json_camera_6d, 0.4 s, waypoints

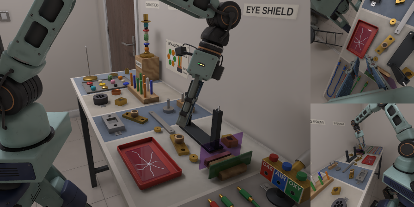R 80 39 652, -32 92 23, 34 -12 93, 24. Base. Camera 461, -1 -91 -41
{"arm": {"position": [0.080, 0.039, 0.652], "rotation": [-0.886, -0.376, 0.270, 0.336, -0.122, 0.934], "gripper": 0.024}, "base": [0.000, 0.000, 0.000]}

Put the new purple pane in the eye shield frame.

{"arm": {"position": [0.153, 0.036, 0.640], "rotation": [-0.969, 0.022, -0.244, -0.234, -0.380, 0.895], "gripper": 0.024}, "base": [0.000, 0.000, 0.000]}
